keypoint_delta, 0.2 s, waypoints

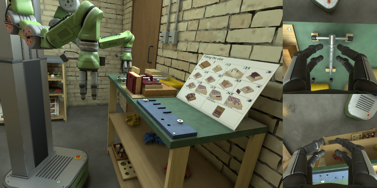R -171 191 586, 0 100 0, -22 -1 98, 27, tips 18 -22 147, 18 22 147, -18 22 147, -18 -22 147. L -99 228 1285, 0 100 0, -36 0 93, 36, tips 18 26 147, 18 -26 147, -18 -26 147, -18 26 147. Base. Camera 1153, 2 29 96, 100 -8 0

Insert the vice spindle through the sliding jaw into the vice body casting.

R501501500500499495498499503i500500500m500500500r500500500 L498517508500499507503499498t500500500i500500500m500500500r500500500 B500500500
